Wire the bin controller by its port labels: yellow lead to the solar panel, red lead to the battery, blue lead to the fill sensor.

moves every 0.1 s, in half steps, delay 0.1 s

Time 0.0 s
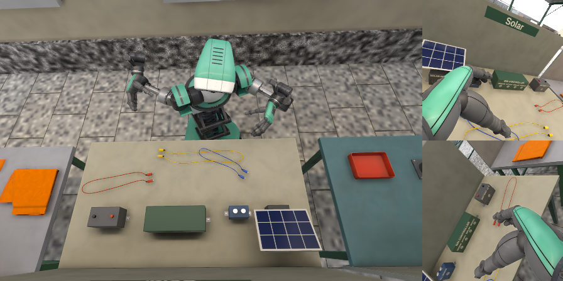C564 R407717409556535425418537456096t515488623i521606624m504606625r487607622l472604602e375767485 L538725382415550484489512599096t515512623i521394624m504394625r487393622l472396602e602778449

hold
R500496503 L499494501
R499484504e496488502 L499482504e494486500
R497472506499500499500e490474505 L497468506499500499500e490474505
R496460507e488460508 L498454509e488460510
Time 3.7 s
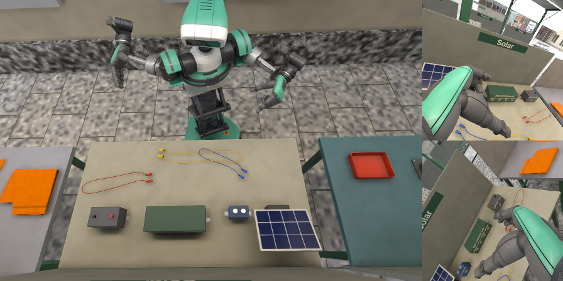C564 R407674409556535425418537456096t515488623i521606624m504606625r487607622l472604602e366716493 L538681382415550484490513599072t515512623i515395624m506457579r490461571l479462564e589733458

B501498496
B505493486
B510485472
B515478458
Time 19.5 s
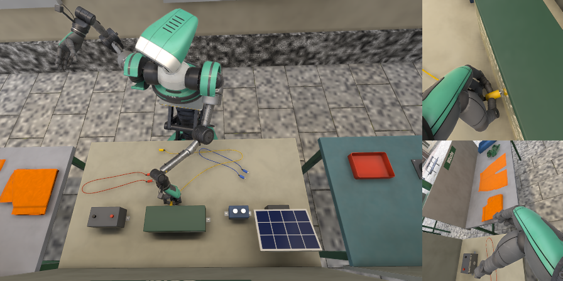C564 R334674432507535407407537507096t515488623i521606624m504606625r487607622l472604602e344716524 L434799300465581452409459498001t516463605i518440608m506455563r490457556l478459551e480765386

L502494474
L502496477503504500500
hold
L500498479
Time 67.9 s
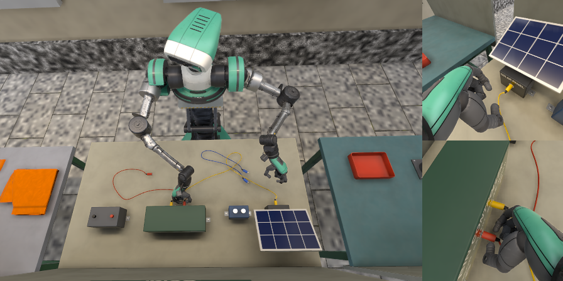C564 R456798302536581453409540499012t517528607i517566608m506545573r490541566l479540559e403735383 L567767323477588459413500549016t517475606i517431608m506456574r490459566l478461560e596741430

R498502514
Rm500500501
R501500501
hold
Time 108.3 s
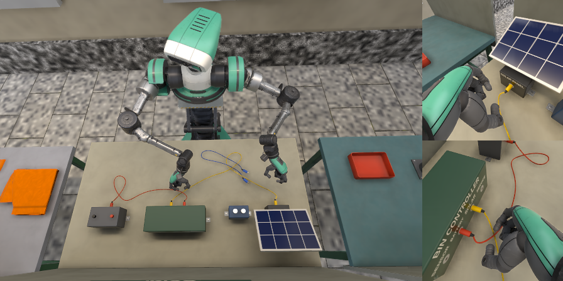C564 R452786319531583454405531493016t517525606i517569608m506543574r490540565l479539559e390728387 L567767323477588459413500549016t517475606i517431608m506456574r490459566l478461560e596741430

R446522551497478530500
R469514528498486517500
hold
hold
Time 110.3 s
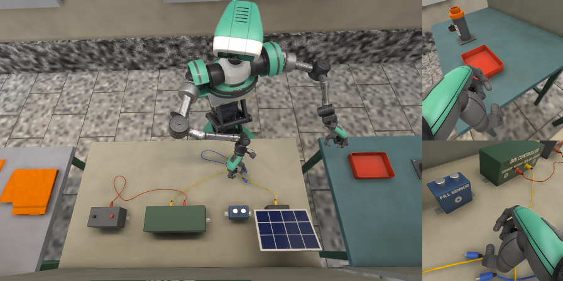C564 R531789337532588465415510448016t517525606i517569608m506543574r490540566l479539559e455726377 L655767368490588454402500521016t517475606i517431608m506456574r490459566l478461560e649741479

hold
hold
hold
hold
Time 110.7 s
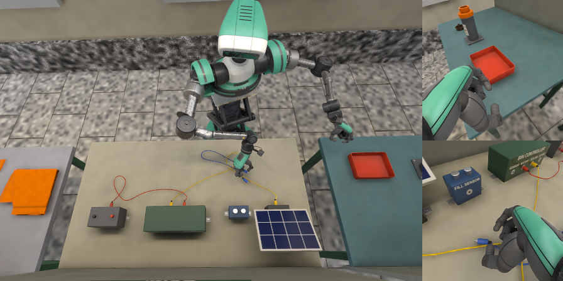C564 R538789339533588465416511446016t517525606i517569608m506543574r490540566l479539559e461726377 L660767373491588454402500518016t517475606i517431608m506456574r490459566l478461560e652741483

hold
hold
hold
hold
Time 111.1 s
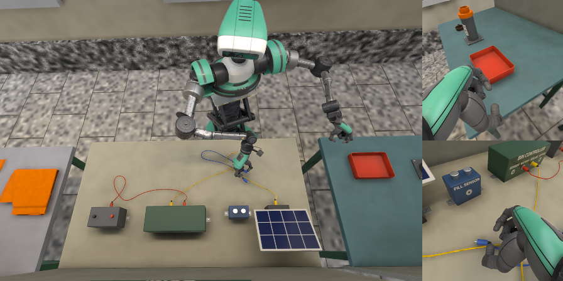C564 R538789339534588465416511446016t517525606i517569608m506543574r490540566l479539559e461726377 L660767373491588454402500518016t517475606i517431608m506456574r490459566l478461560e652741483

R500504492499496501500t500499500i500501500
R502508483499494501500t499493500i499507500
R503512479497492503500t498488504i498512504
R503514476497490503500t498485511i498516512
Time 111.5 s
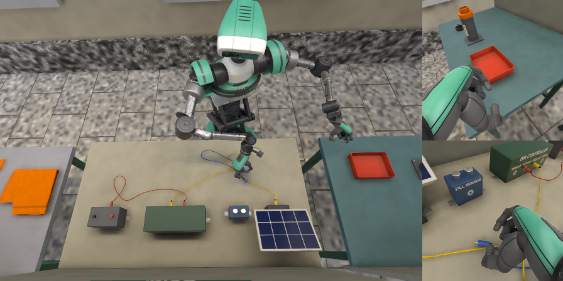C564 R538790337534588466418510444019t517523606i517571608m506543574r490540566l479539559e461727377 L660767373491588454402500518016t517475606i517431608m506456574r490459566l478461560e652741483

R503516470497488503500t499489512i499509511
R501516469496488504500t499494508i500504506
R501516469497488506500t498498503i500502502
R503516470496488504500
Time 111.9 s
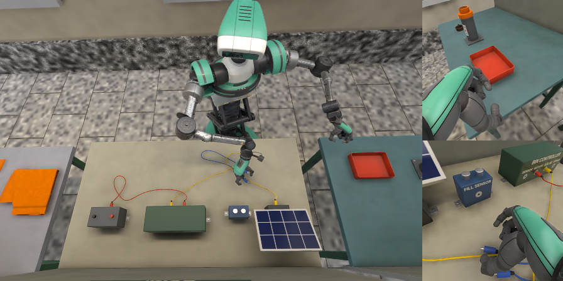C564 R538794331534588467422506437042t515508619i515585620m506543574r490540566l479539559e461728377 L660767373491588454402500518016t517475606i517431608m506456574r490459566l478461560e652741483

R503516470497488503500t501499501
R503514473497490503500i500500501e507498498
R503512476497490503500t501499500
R503510479496492502500
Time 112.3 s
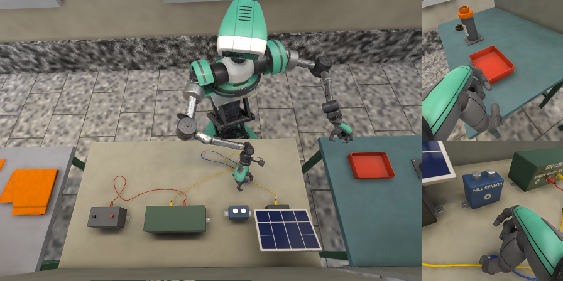C564 R539797325534588468428503431044t515507620i515587621m506543574r490540566l479539559e462728376 L660767373491588454402500518016t517475606i517431608m506456574r490459566l478461560e652741483

R499510483497494503500
R501510487499494501500
R501516493
R500524500
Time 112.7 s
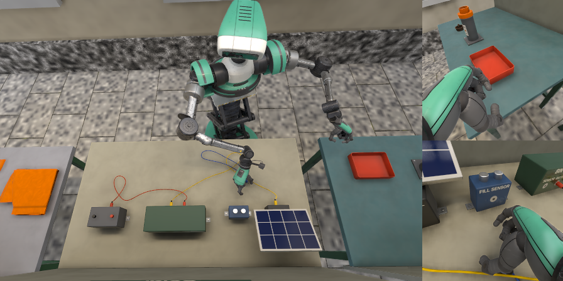C564 R540800321534588468432500427044t515507620i515587621m506543574r490540566l479539559e463729376 L660767373491588454402500518016t517475606i517431608m506456574r490459566l478461560e652741483

R499526501
R499522501
R500512506
R502504510
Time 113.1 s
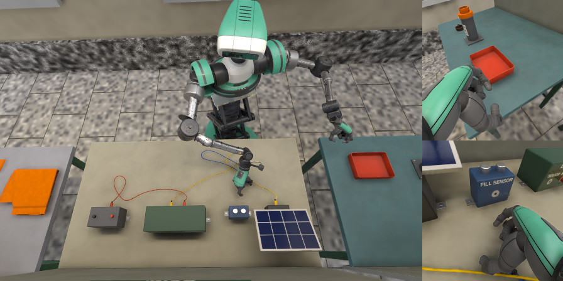C564 R540805321535588468432500427044t515507620i515587621m506543574r490540566l479539559e464732376 L660767373491588454402500518016t517475606i517431608m506456574r490459566l478461560e652741483

R504504517500500500500
R505504524
R500502530e497496500
R492502536e487494502
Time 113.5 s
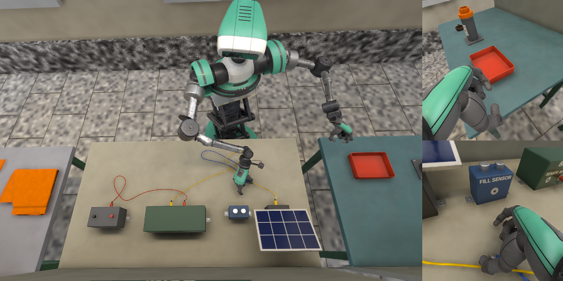C564 R540805324534588468432500427044t516507620i515588621m506543574r490540566l479539559e464732376 L660767373491588454402500518016t517475606i517431608m506456574r490459566l478461560e652741483

R480502533t498499500i499498499e478496504
R474502528e473496505
R482502516t498499501
R493502507
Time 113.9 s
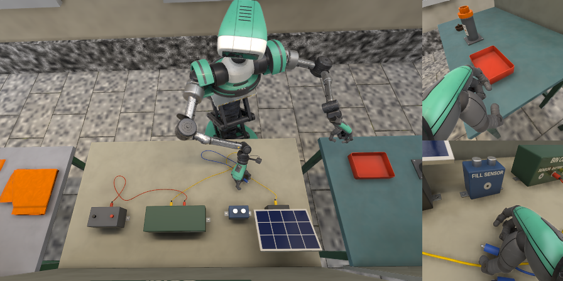C564 R537805330535588468432500427044t516506620i515586620m506543574r490540566l479539559e460731377 L660767373491588454402500518016t517475606i517431608m506456574r490459566l478461560e652741483

hold
R499502501t496500500i500501501
R497500500
R494496497t495499500
R490492493t498501497i500498496
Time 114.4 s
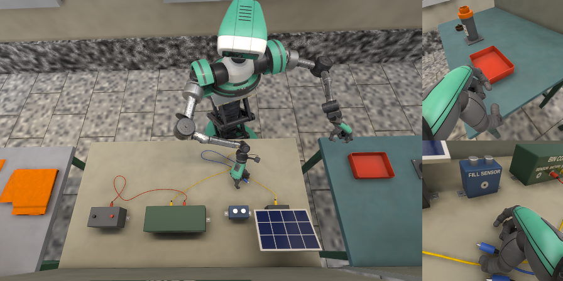C564 R536805331535588468432500427044t515507621i515586621m506543574r490540566l479539559e459731377 L660767373491588454402500518016t517475606i517431608m506456574r490459566l478461560e652741483

R491496492t501505499i501496500
R495500490t503511499i501490500m500500497r500500498l500500498
R497506492t503516498i502486499r500500497l501500497
R498506490i501487497m500500497r500500497
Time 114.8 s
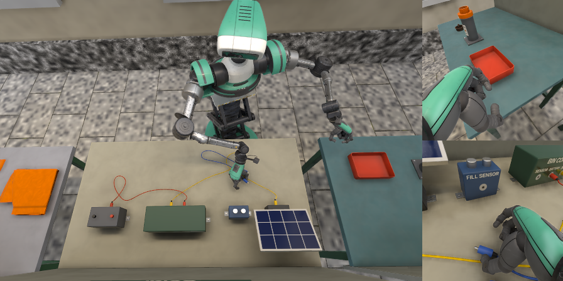C564 R534804329535588468432500427037t515511619i515582620m506543573r490540565l478539559e458731378 L660767373491588454402500518016t517475606i517431608m506456574r490459566l478461560e652741483

R495508490t501510497i501491497m500500497r500500497l501501497
R495508490t500503499i500498499m500500497r500500497
R498508496500502500500t500502499i500499499m500500497r500500497l500500498
R501508501500506500500t502507496i501493494m500500498l500500498
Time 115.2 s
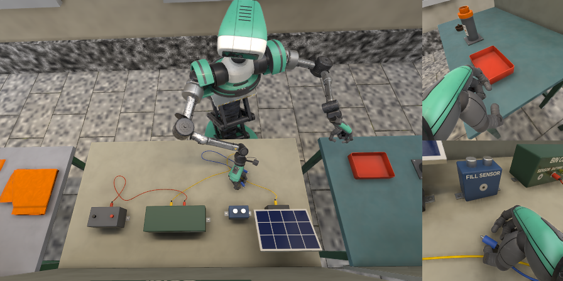C564 R534806327535588468432500427016t517525616i517568617m506544569r490540561l479540555e458731378 L660767373491588454402500518016t517475606i517431608m506456574r490459566l478461560e652741483

R502510504500506500500t501504495i501496494m500500501r500501500l501500500
R502510504500506500500t500499494i500502494m500500504r500501504l500500503
R503506506500506500500t500494494i499508496m500500506r500499504
R505502507500506500500t498502495i500497497m500500505r500498503
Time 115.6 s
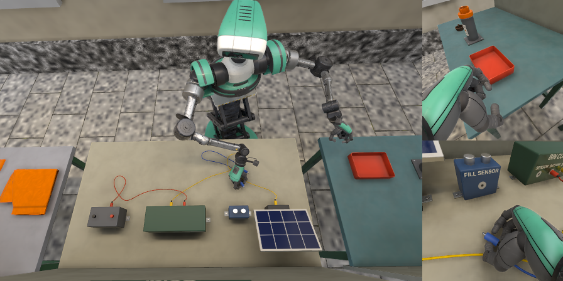C564 R534807328534588467429500429010t519529611i517565611m506543569r490541561l479540555e459733378 L660767373491588454402500518016t517475606i517431608m506456574r490459566l478461560e652741483

R505500507500506500500t499500497i500499498r500500502l500500502
R505502507500506500500t499501499r500501503l500499503
R503502506500506500500i500501500r500501501l500500502
R503502506t500502500i500497500r500500501l500500501
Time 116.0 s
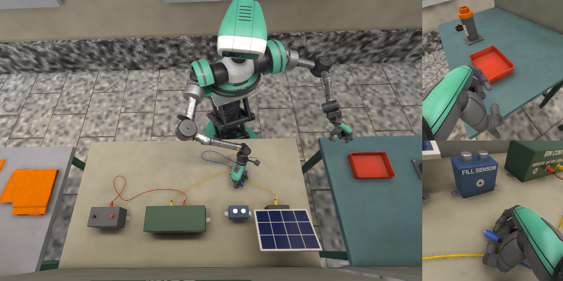C564 R535808329532588465426501433012t517528606i517566607m506543574r490540565l479539558e461734377 L660767373491588454402500518016t517475606i517431608m506456574r490459566l478461560e652741483

R505504507t501504500i501495500
R505506507i501495500
R503506506t500503500i500501500
Ri500501500
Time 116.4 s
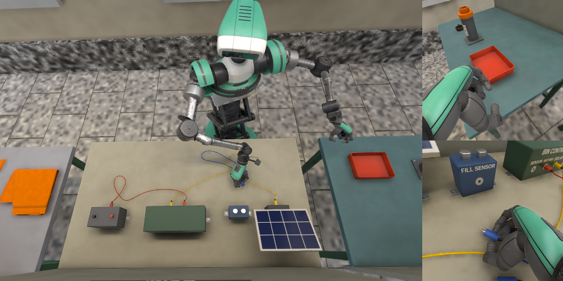C564 R536808330532588465425500434007t518531606i518563608m506543574r491540566l478539559e463734377 L660767373491588454402500518016t517475606i517431608m506456574r490459566l478461560e652741483

Rt499502500
Rt499502500
Rt499503500
hold
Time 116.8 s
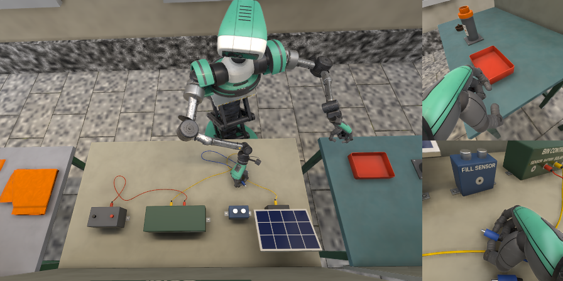C564 R536808330532588465425500434005t518533606i518564607m506543574r491540566l478539559e463734377 L660767373491588454402500518016t517475606i517431608m506456574r490459566l478461560e652741483

hold
Rt500502500
hold
hold
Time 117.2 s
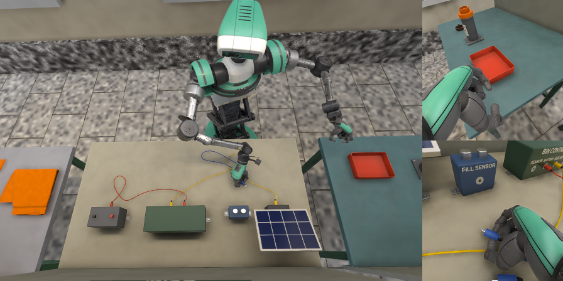C564 R536808331532588465425501434004t518535606i518564607m506543574r491540566l478539559e463734377 L660767373491588454402500518016t517475606i517431608m506456574r490459566l478461560e652741483

Rt500500499i500498499
Rt500505497i501493497m500500498r500501498l501500498
Rt501509495i502489495m500500497r500500497
Rt501510495i502489496m500500497l501500497
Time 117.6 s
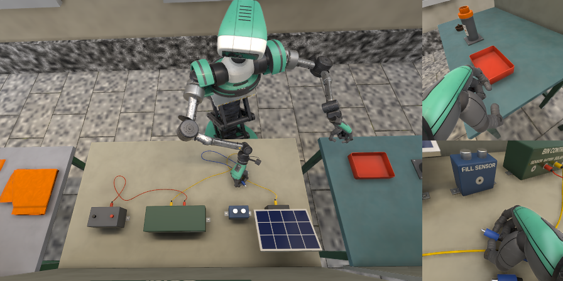C564 R536808331532588465425501434003t518535606i518562607m506543573r491540565l479539559e463734377 L660767373491588454402500518016t517475606i517431608m506456574r490459566l478461560e652741483

Rm500500497r500500497
R499496499500502500500t501510495i501491496m500500497r500500497l500500498
R496464496504510498500t501511495i501490495m500500497l500500498e497480497
R493432493510520492500t500509496i500491496m500500497r499500497l500500498e491466498
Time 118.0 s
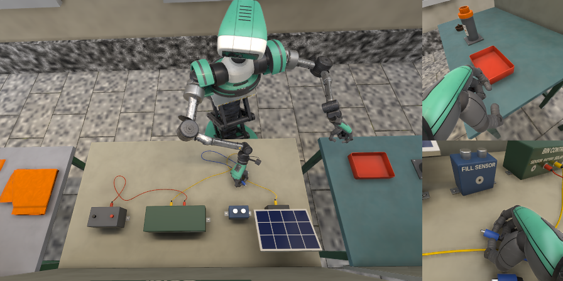C564 R536808331531588465425501434001t518536605i519561607m506544569r491540562l479539556e463734377 L660767373491588454402500518016t517475606i517431608m506456574r490459566l478461560e652741483

R485430489516532485500t500507497i501493497m500500497l500501498
R477450484520542481500t501509496i502491496m500500497r500501497l500501498
R471474479520548478500t501510495i502490495m500500497r500501498l500501498
R470492470519548474500t501509496i501491496m500501498r500501498l500501498
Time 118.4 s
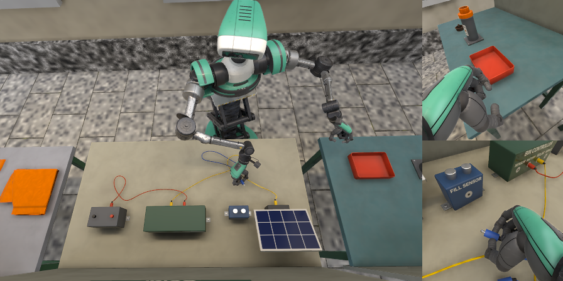C564 R533796328532589467413514453001t518536605i518561607m507544565r490540559l479540553e460729377 L660767373491588454402500518016t517475606i517431608m506456574r490459566l478461560e652740483

R471508452514546472500t501510495i501490495r500501499
R476518435513542474500t502511494m500501499l500501499e506510500
R486522433508530480500r500502499
R493520442502518489500
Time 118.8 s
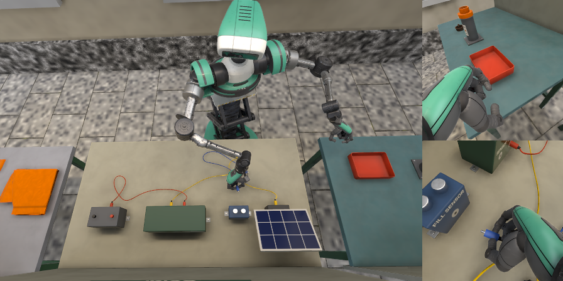C564 R527797319538586466407536487001t517537605i518561607m507545563r490541557l478542551e460732377 L660767373491588454402500518016t517475606i517431608m506456574r490459566l478461560e652741483

R497512465501508496500
hold
Rt501508496i502491495
Rt501505498i501495497
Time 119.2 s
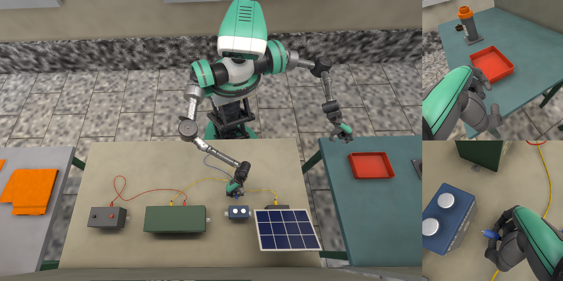C564 R527800310540585464409541496001t518537605i518561607m507545563r490543556l478542551e464734377 L660767372491588454402500518016t517475606i517431608m506456574r490459566l478461560e652741483

Rt501503499i501496498
hold
hold
R501500501t500504498
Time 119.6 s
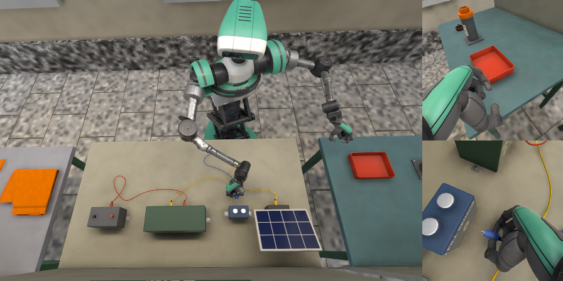C564 R527800310540585464409541496002t518536606i518561607m507545562r490543556l478542551e464734377 L660767373491588454402500518016t517475606i517431608m506456574r490459566l478461560e652741483

hold
hold
R500498500
hold
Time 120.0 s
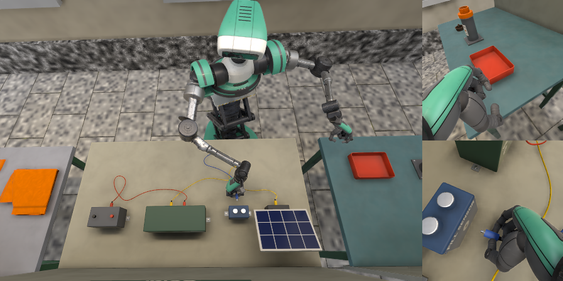C564 R527800310539585464409541496002t517536605i518561607m507545562r490543556l478542551e464734377 L660767373491588454402500518016t517475606i517431608m506456574r490459566l478461560e652741483

R501500493501504499500
R505504483506508500500
R505506477507508501500
R503502476
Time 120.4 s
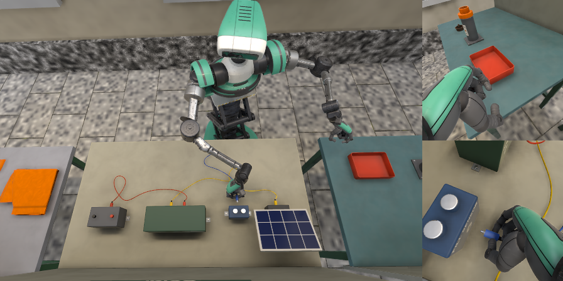C564 R527800308538585465409541500002t517536605i518561607m507545562r490543556l478542551e466734376 L660767373491588454402500518016t517475606i517431608m506456574r490459566l478461560e652741483

R500500479500502500500
R499498483
R499500486
R499500486
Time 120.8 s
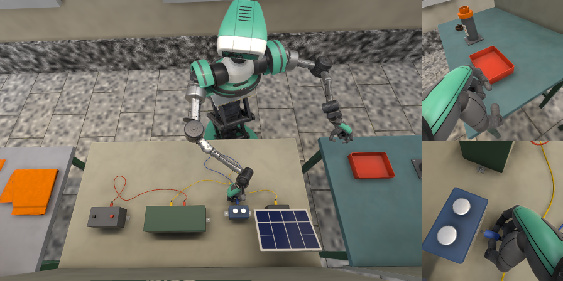C564 R528800304538586465409541502002t517536605i518561607m507545562r490543556l478542551e471735376 L660767373491588454402500518016t517475606i517431608m506456574r490459566l478461560e652741483

R501500490
hold
Rt502506498i501494498
R498500496t502507497i501493497
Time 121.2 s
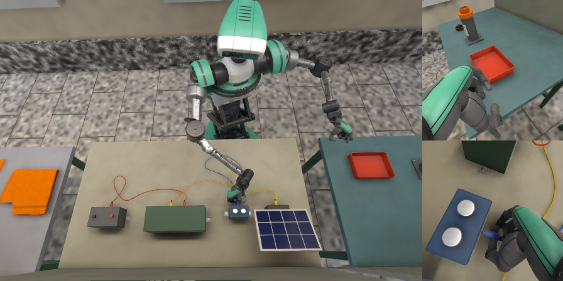C564 R528800302537586465409541502002t517536605i518561607m507545562r490543556l478542551e473735376 L660767373491588454402500518016t517475606i517431608m506456574r490459566l478461560e652741483

Rt502508496i501492496
R500500494t503511495i502489495
R501500490500502500500t503513494i503488494
R499500489
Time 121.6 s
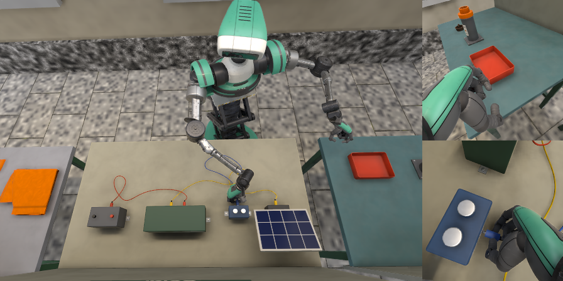C564 R528801302537586465409541502001t517537605i518561607m507545562r490543556l478542551e473735376 L660767373491588454402500518016t517475606i517431608m506456574r490459566l478461560e652741483

Ri502487493
R501498493
hold
hold
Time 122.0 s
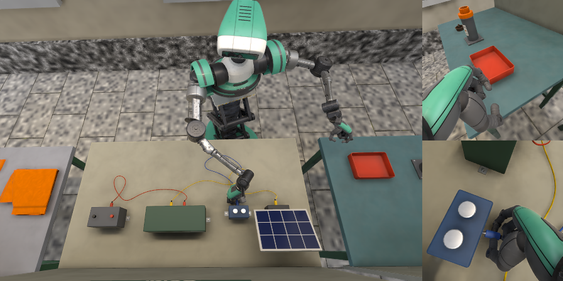C564 R528801302537586465409541503000t516538604i520561607m507545562r490543556l478542551e474735376 L660767373491588454402500518016t517475606i517431608m506456574r490459566l478461560e652741483

R504498490500502500500t504514493i501484491
R505498486t505514492
R506498484501504499500
R505498483501504499500
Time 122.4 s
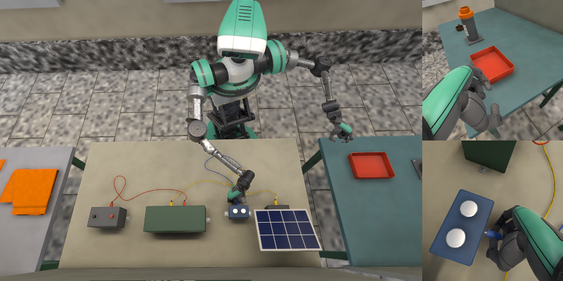C564 R528801301537586464409541504000t516538604i518561607m507545562r490543556l478542551e475735376 L660767373491588454402500518016t517475606i517431608m506456574r490459566l478461560e652741483

R503498481501504501500
R503496479501504501500t503514492
hold
hold
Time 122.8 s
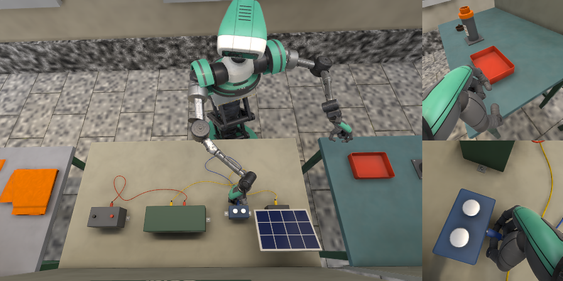C564 R529801300535587464409540508000t516539603i518562607m507545562r490543556l478542551e479735376 L660767373491588454402500518016t517475606i517431608m506456574r490459566l478461560e652741483

hold
R499498489t502507497i502491496
R498498496t500500501i500499500
R499498501500500500500t500499500i500500501
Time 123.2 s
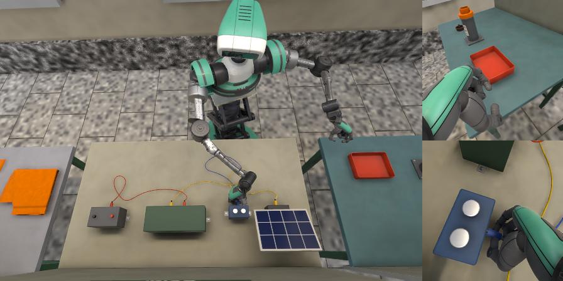C564 R529801300535586464409540508000t515539603i518563607m507545562r490543556l478542551e479735376 L660767373491588454402500518016t517475606i517431608m506456574r490459566l478461560e652741483

R500500506t500498500i500500499
R500500506t500498501i500501499
R500500506t500497500i500502499
R498498511493498502500t500497501e482492499
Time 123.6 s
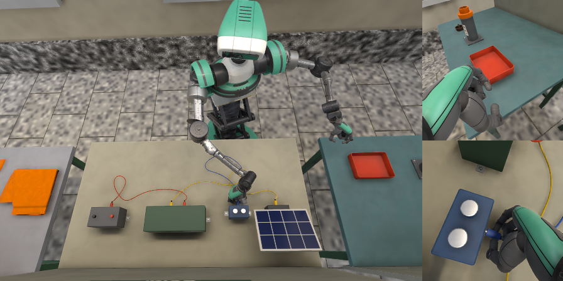C564 R529801301535586464409540509004t515536604i518565607m507545562r490543556l478542551e477735376 L660767372491588454402500518016t517475606i517431608m506456574r490459566l478461560e652741483

R492498517486496501500t500499499
R490498520482496499500t501497501m500499503r500499502l500499502
R488498519482496499500t501496501i500499500m500499506r500499504l500499503
R494498513489496501500t502495502i500499501r500497505l501498506
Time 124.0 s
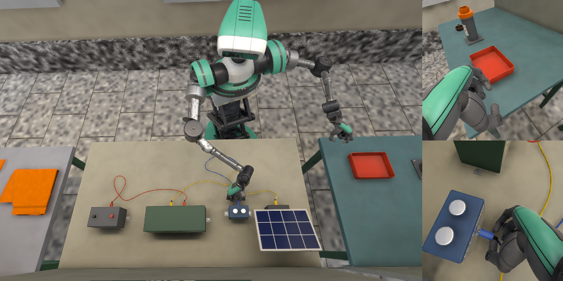C564 R527800304536582456409541502007t516533604i518566607m507544564r490542557l478541552e470734376 L660767373491588454402500518016t517475606i517431608m506456574r490459566l478461560e652741483

Ri500500501m500500506r500499506l500499504
R500500500500500500500t501498501m500500506l500500503
Rr499501503l500500502
R500500500t500502501i500497500m500500503r500500503l501499503
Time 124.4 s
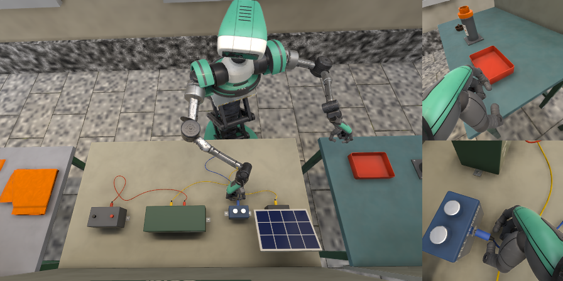C564 R527800305536581453409541500011t517529606i518566608m507544572r490541564l478540557e466734376 L660767373491588454402500518016t517475606i517431608m506456574r490459566l478461560e652741483

R503500500t500504501i500495500
R506502500t500504500
Rt500503500i500495500
Ri500495500
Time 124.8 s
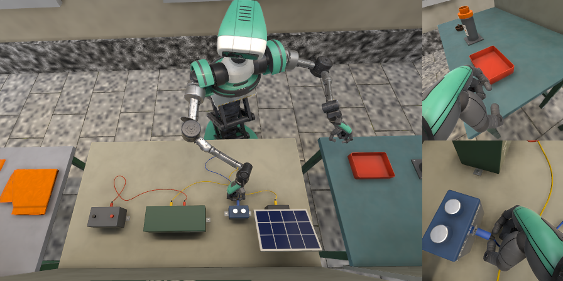C564 R528801305536581454409541500005t517533606i518561608m507544574r490540566l479539560e467734376 L660767373491588454402500518016t517475606i517431608m506456574r490459566l478461560e652741483

Rt500502500i501495500
Rt500502500i501495500
R499498499t500503500i501495500
R497494497t500503500i500494499
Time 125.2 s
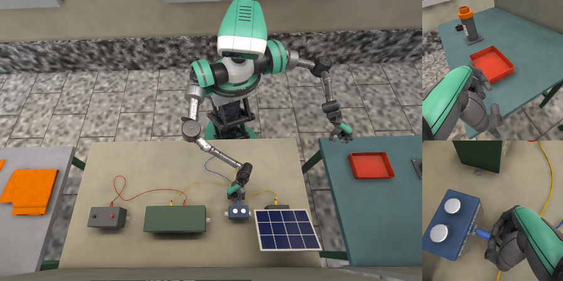C564 R528801305536581454409541500000t517535607i519556609m507544574r490540566l479539560e467735376 L660767373491588454402500518016t517475606i517431608m506456574r490459566l478461560e652741483

R497492494t500501500i500499499
R498492493t501502498i501496497m500500499r500500499l500500499
Rt501504497i501493496m500500497r500500497l500500497
hold
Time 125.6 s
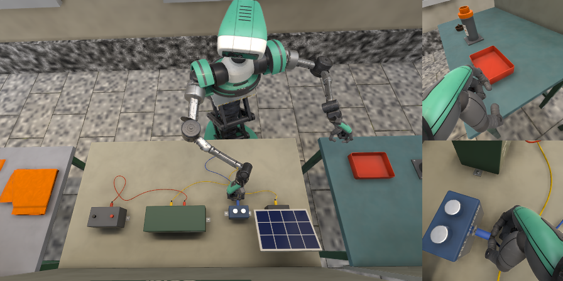C564 R527800305536581454409541500000t517536607i518556609m507544574r490540566l479539559e467734376 L660767373491588454402500518016t517475606i517431608m506456574r490459566l478461560e652741483

Rm500500497r500500497l501500497
Rm500500497r499500497l501501498
R500496492t501504498m500500497l501501498
R499496489t501507497i502490495m500500497r500500497l500500498
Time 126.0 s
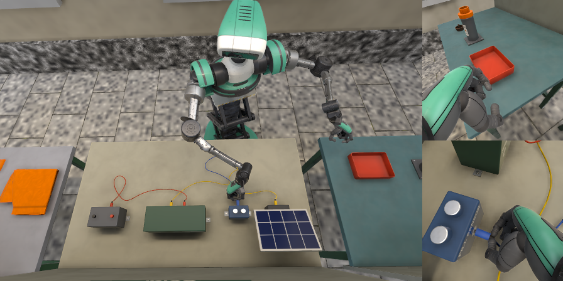C564 R527800306536581454409541500000t517536606i518556609m507544569r490540562l479540555e467734376 L660767373491588454402500518016t517475606i517431608m506456574r490459566l478461560e652741483

R499496486t501508496i502490494m500500497l500500498
R498494482m500500497r500501497l500500498
R498494482m500500497l500501498
R499494480m500500497r500501498
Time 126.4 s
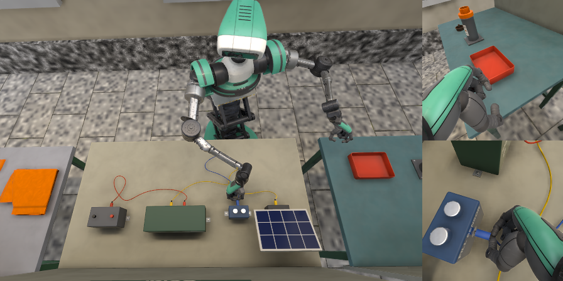C564 R527800305536581454409540500000t517538605i518556609m507544566r490541558l479540553e467734376 L660767373491588454402500518016t517475606i517431608m506456574r490459566l478461560e652741483

R501494482m500501498r500501498l500501499
Rl500501499
Rm500501499r499501499
Rt504507498i503488493
R502496483t504509496i503486491
R505496480
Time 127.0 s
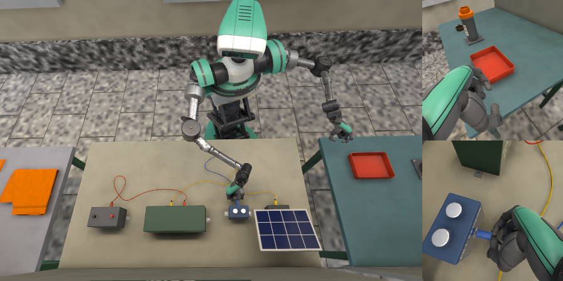C564 R526800305536581454409541500000t515538604i518556610m507545563r490542556l478542551e467734376 L660767373491588454402500518016t517475606i517431608m506456574r490459566l478461560e652741483

R507494477i503485491r500501499
R506494476
hold
R502494483
